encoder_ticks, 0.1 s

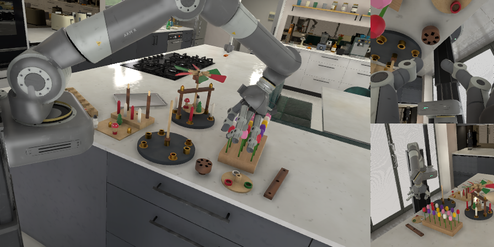R joints 21 50 7 68 -38 110 68, 598 -148 185, -44 18 -88, -45 -89 4, 31, tips 0 -28 176, 30 124 157, 0 26 178, -30 124 157. Torso joints 881. Base. Camera -23 -698 569, 56 71 -43, 82 -56 14
2287,2618,2133,2817,1617,3305,2817,31,0,-28,176,30,124,157,0,26,178,-30,124,157,881,0,0,2048

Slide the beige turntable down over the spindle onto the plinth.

2335,2658,2132,2770,1671,3327,2908,31,0,-28,176,30,124,157,0,26,178,-30,124,157,880,0,0,2048
